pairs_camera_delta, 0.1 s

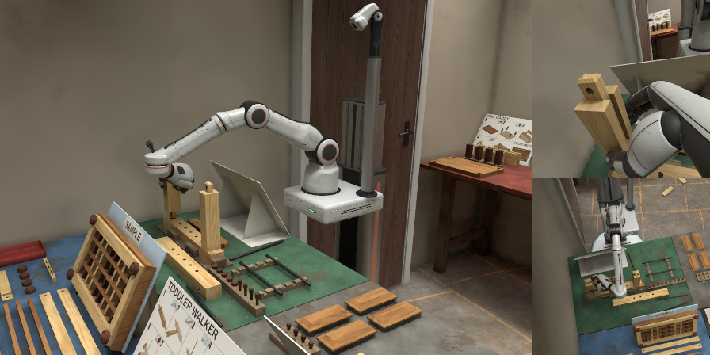R -394 29 2072, -40 46 79, 85 -14 51, 49, tips 20 30 176, 33 101 178, 9 101 178, -15 60 80, -31 59 72. Base. Camera 1595, 0 -96 -29

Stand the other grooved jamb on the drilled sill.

position x=+0 y=+4 z=+1 rotation rx=+0.0 ry=-0.1 rz=+0.0 grip=-15 thumb thumb_x=+5 thumb_y=+42 thumb_z=-13 index index_x=-2 index_y=-21 index_z=-6 middle middle_x=-1 middle_y=-21 middle_z=-7 ring ring_x=+0 ring_y=+0 ring_z=+0 little little_x=+1 little_y=+0 little_z=+0 | base forward=+0 left=+0 turn_left=+0.0
